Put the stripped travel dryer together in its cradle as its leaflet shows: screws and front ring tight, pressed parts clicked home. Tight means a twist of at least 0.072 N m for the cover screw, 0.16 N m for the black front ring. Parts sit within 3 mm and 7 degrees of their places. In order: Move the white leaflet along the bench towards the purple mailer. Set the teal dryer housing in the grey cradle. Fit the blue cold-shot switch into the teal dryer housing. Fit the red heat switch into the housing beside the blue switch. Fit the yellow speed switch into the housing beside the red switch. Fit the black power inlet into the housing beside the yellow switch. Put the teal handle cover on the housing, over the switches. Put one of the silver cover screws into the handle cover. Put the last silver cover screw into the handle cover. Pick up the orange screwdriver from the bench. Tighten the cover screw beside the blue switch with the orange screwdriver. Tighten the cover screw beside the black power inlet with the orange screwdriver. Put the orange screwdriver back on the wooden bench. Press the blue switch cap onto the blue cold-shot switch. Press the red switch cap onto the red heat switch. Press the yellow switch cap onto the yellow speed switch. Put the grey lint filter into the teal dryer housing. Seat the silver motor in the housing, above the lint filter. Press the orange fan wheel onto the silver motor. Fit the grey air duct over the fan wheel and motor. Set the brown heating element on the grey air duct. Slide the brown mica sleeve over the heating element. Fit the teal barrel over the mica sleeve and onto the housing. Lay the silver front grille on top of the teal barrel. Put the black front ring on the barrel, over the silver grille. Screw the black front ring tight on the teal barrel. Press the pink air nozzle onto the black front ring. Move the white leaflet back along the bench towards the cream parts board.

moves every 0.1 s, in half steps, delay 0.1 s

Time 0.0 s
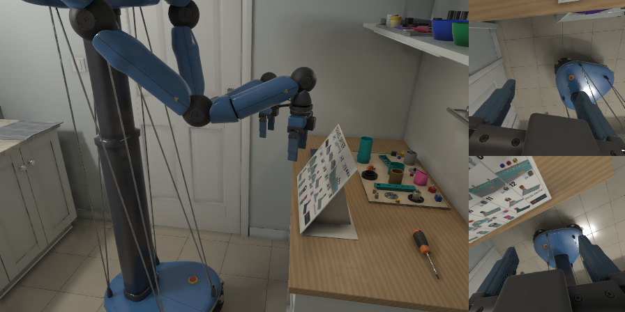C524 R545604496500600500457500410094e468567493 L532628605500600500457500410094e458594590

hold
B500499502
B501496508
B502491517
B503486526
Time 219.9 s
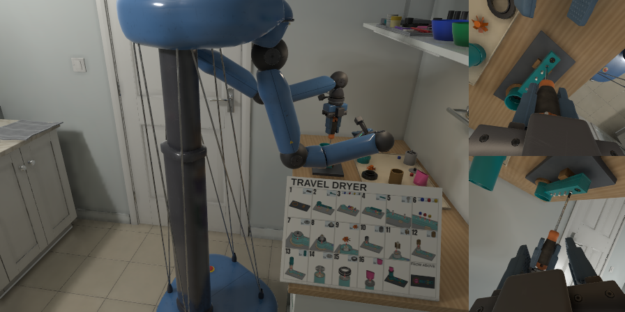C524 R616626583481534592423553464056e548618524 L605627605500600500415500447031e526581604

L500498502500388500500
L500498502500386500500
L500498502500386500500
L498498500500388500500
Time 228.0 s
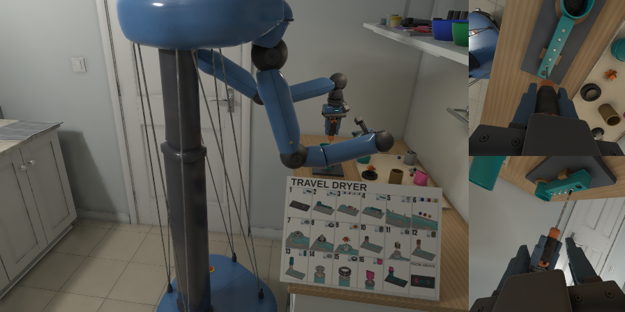C524 R616626583481534592423553464056e548618524 L605629606500600500599500483031e526581604

L500502500500614500500
L500502500500616500500
L500502500500616500500
L500502500502616500500
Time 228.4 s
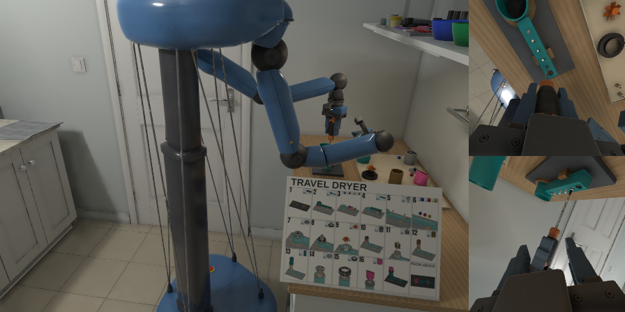C524 R616626583481534592423553464056e548618524 L605629606500600499549499413031e526581604

L500502498502616500500
L500502500502616500500
L500502500500616500500
L500502500500616500500
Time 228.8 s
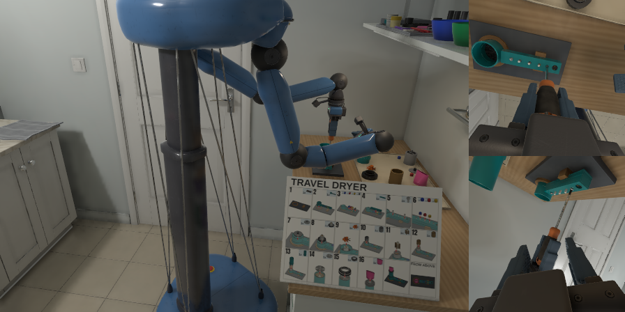C524 R616626583481534592423553464056e548618524 L605629605500600500463500407031e526581604

L500502500502614500500
L498502500502616500500
L498502500500616500500
L498502500500616500500
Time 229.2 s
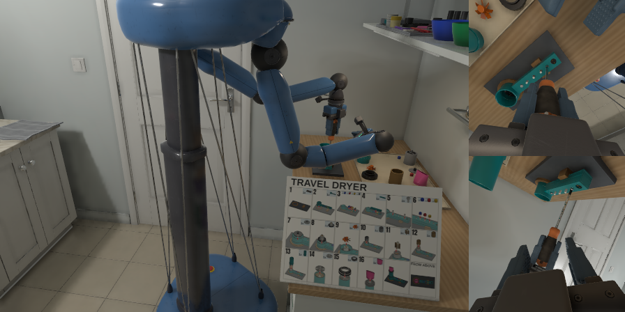C524 R616626583481534592423553464056e548618524 L605629605500600500409500459031e526581604

L498502500500614500500
L498502500500616500500
L498502500500616500500
L498502500500616500500
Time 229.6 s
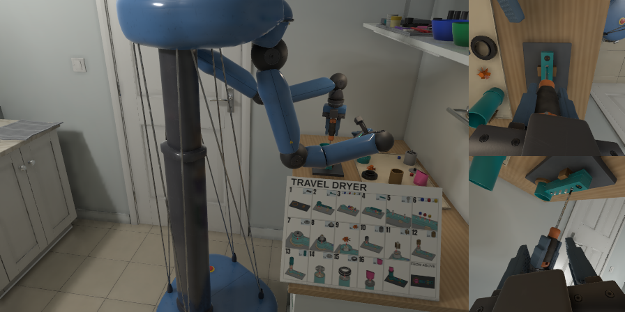C524 R616626583481534592423553464056e548618524 L605629605500600500411500545031e526582604

L498502500500608500500
L498502500500566500500
L500502500500522500500
hold
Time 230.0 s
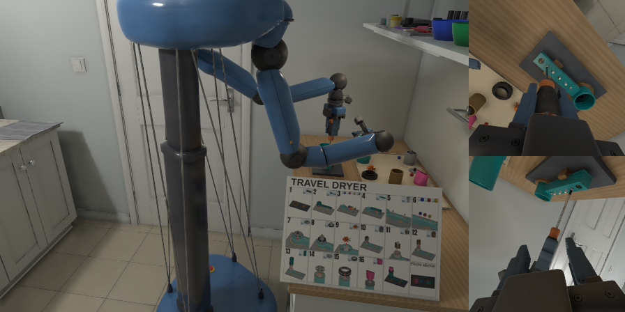C524 R616626583481534592423553464056e548618524 L605629605500600500464500593031e525582604

hold
L500500500500488500500
L500498500500480500500
L500492500500484500500
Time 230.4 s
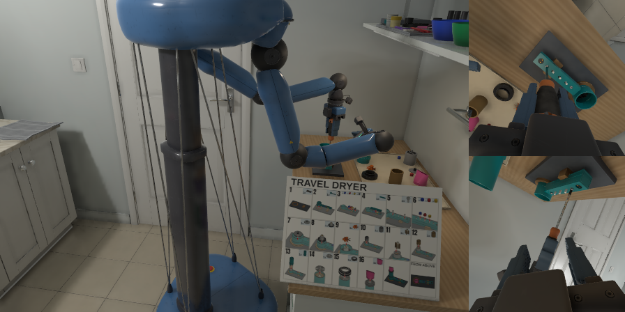C524 R616626583481534592423553464056e548618524 L605629605500600500459500591031e526582604

L500486500500486500500
L500488500500454500500
L500494500500416500500
L500498498500400500500
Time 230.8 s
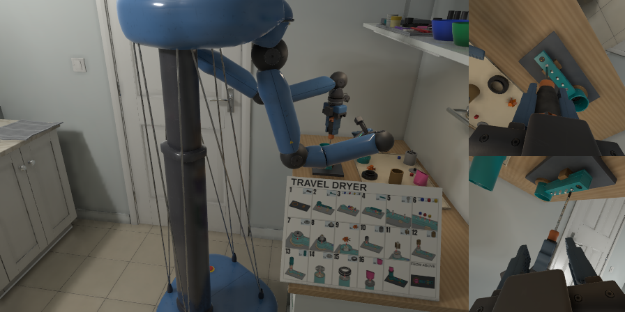C524 R616626583481534592423553464056e548618524 L605627605500600500435500576031e526581604

L500498498500398500500
L500500500500396500500
L500500500500396500500
L500498500500396500500
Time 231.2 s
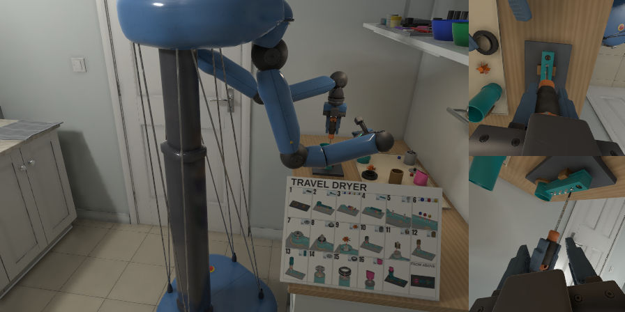C524 R616626583481534592423553464056e548618524 L605627605500600500400500507031e526581604

L502498500500396500500
L502498500500396500500
L500498500500396500500
L498500502500396500500
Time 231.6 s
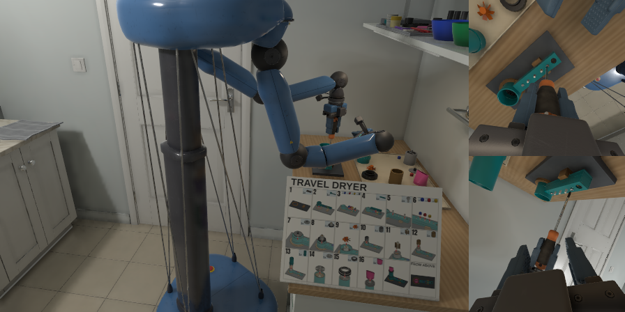C524 R616626583481534592423553464056e548618524 L605627605500600500419500442031e526581604

L498500502500396500500
L500498502500394500500
L500498500500396500500
L500500500498396500500
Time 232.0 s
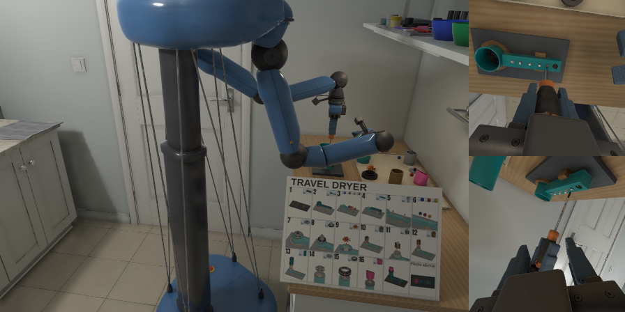C524 R616626583481534592423553464056e548618524 L605627606500600500496500400031e526581604

L498502500498404500500
L498508502500440500500
L498512500
L500510500
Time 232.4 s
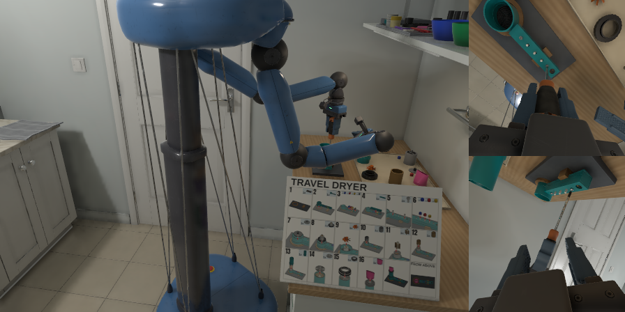C524 R616626583481534592423553464056e548618524 L605629606500600500550500413031e526581604

L500504500500500500500
hold
hold
L500502500500546500500
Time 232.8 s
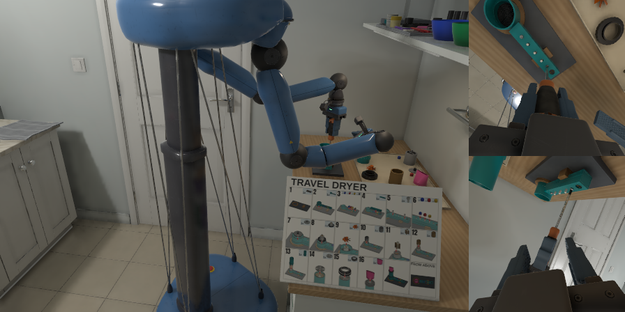C524 R616626583481534592423553464056e548618524 L605629606500600500550500414031e526581604

L500502500500592500500
L500502500500608500500
L500502498502608500500
L500502498502608500500
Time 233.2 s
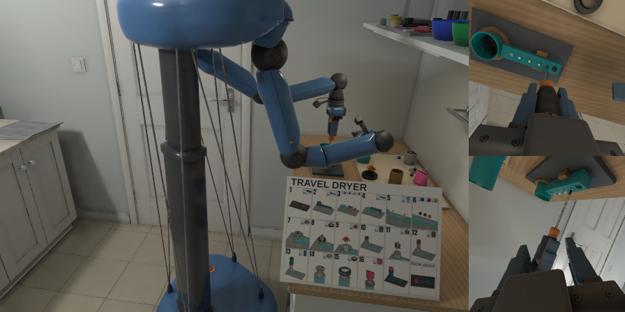C524 R616626583481534592423553464056e548618524 L605629605500600500478500402031e526581604

L500502500500610500500
L500502500500610500500
L498502500500608500500
L498502500500610500500
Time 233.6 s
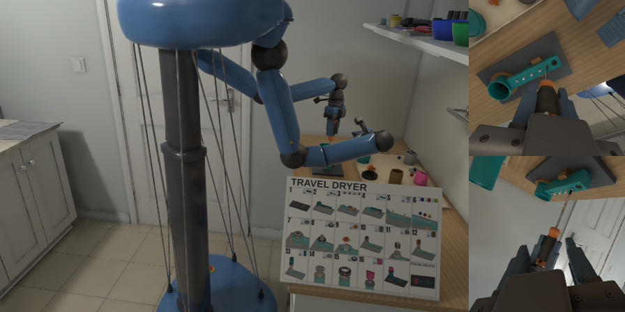C524 R616626583481534592423553464056e548618524 L605629605500600500414500450031e526581604

L498502500500610500500
L498502500500610500500
L498502500500610500500
L498502500500608500500
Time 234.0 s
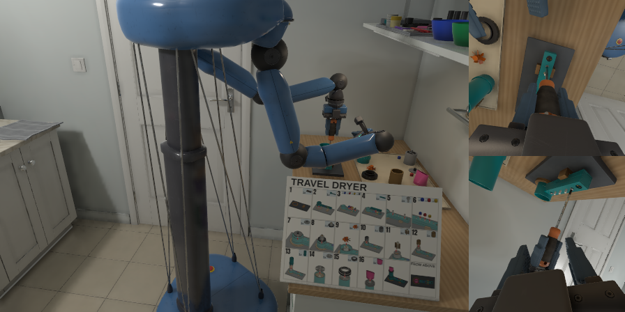C524 R616626583481534592423553464056e548618524 L605629605500600500405500530031e526582604

L498502500500608500500
L498502500500610500500
L498502500500602500500
L500502500500562500500
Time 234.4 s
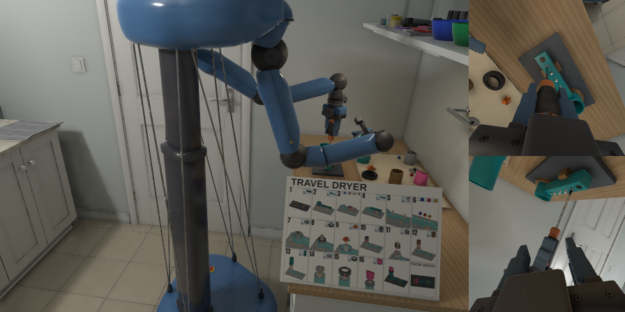C524 R616626583481534592423553464056e548618524 L605629605500600500455500589031e525582604

L500502500500522500500
hold
hold
L500500500500490500500
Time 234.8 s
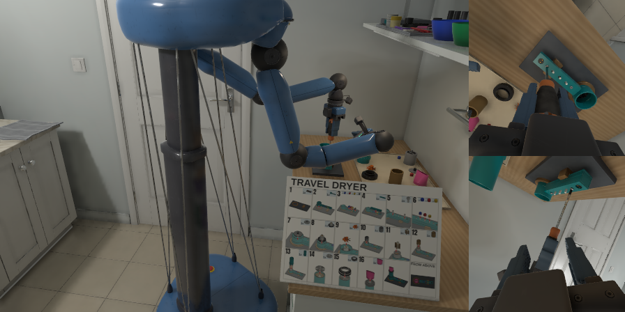C524 R616626583481534592423553464056e548618524 L605629605500600500464500593031e525582604

L500498500500482500500
L500492500500486500500
L500486500500488500500
L500486500500454500500
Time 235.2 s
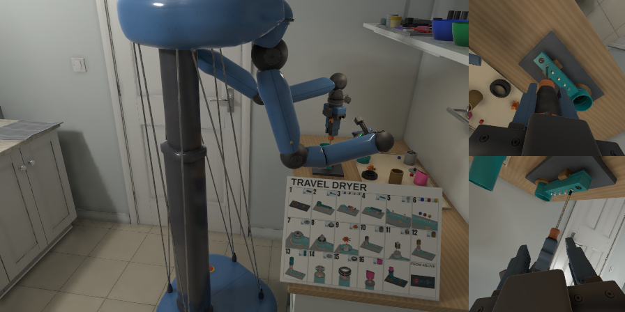C524 R616626583481534592423553464056e548618524 L605628605500600500453500588031e526582604

L500492498500414500500
L500498498500398500500
L500498498500394500500
L500498500500394500500
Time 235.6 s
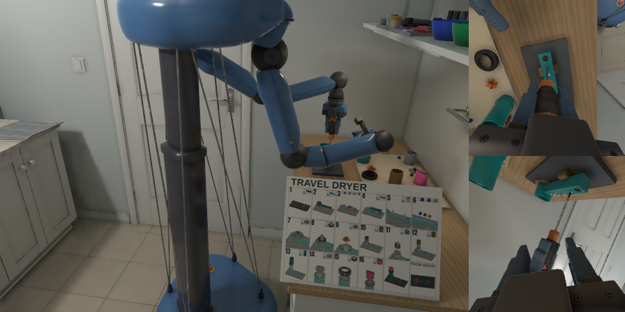C524 R616626583481534592423553464056e548618524 L605627605500600500406500535031e526581604

L500498500500394500500
L500498500500394500500
L500500500500402500500
L500506500500438500500
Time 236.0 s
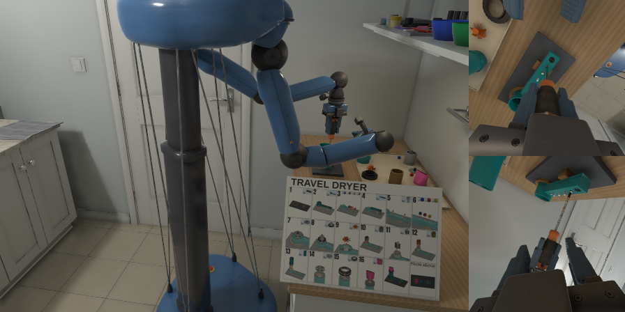C524 R616626583481534592423553464056e548618524 L605628605500600500409500458031e526581604

L500512500
L500510500
hold
hold
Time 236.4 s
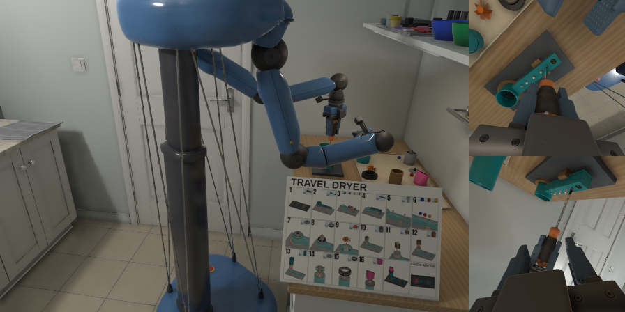C524 R616626583481534592423553464056e548618524 L605629605500600500414500450031e526581604

L498502500500548498500
L498502500500596500500
L498502500500612500500
L498502500500612500500
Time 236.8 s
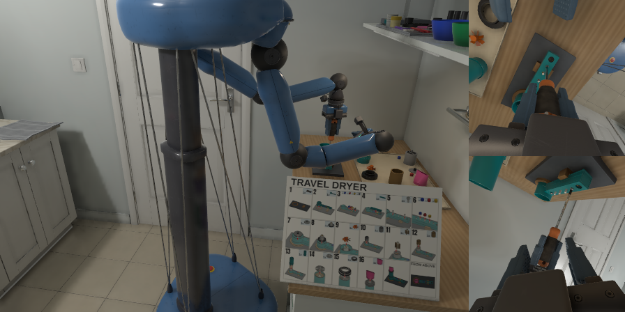C524 R616626583481534592423553464056e548618524 L605629605500600500400500505031e526582604

L498502500500612500500
L498502500500614500500
L498502502500614500500
L498502502500606500500
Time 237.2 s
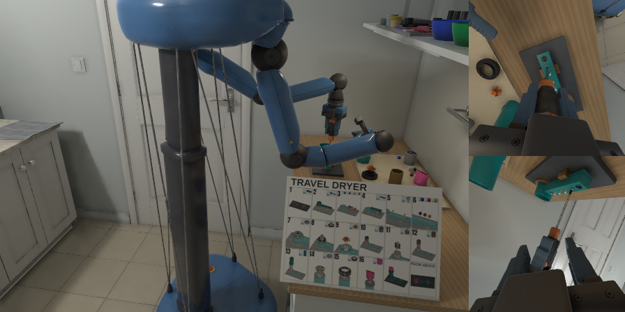C524 R616626583481534592423553464056e548618524 L605629605500600500439500579031e526582604

L500502500500564500500
L500502500500522500500
hold
hold
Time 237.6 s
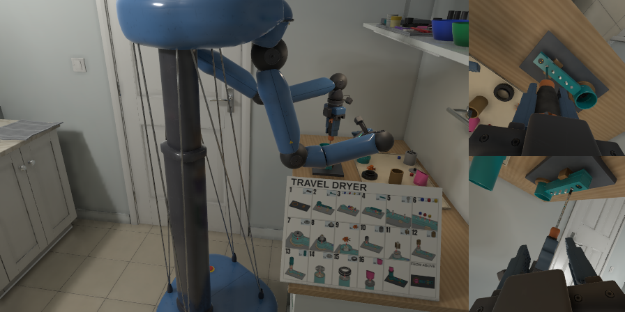C524 R616626583481534592423553464056e548618524 L605629605500600500465500594031e526582604

L500500500500488500500
L500498500500480500500
L500492500500486500500
L500486500500488500500
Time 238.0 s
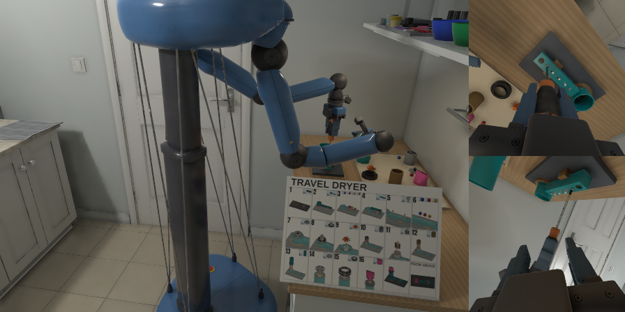C524 R616626583481534592423553464056e548618524 L605629605500600500456500590031e526582604

L500486498500454500500
L500492498500414500500
L500498498500396500500
L500500500500394500500
